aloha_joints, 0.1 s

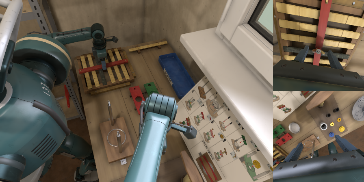R joints 118 17 -106 97 -64 80 -105, 416 -18 272, 0 0 -100, 0 -100 0, 110. L joints -54 43 56 118 64 -95 3, 171 533 62, 1 0 -100, 27 -96 0, 64. Torso joints 391. Base. Camera 364 -245 845, 0 60 -80, 100 2 1
[-0.946, 0.744, 0.978, 2.067, 1.119, -1.659, 0.058, 0.59, 2.060, 0.291, -1.852, 1.698, -1.117, 1.398, -1.840, 1.00, 0.391, 0.000, 0.000, 0.000]

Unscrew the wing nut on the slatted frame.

[-0.935, 0.741, 0.973, 2.069, 1.108, -1.668, -0.425, 0.27, 2.059, 0.291, -1.852, 1.699, -1.118, 1.397, -1.840, 1.00, 0.391, 0.000, 0.000, 0.000]
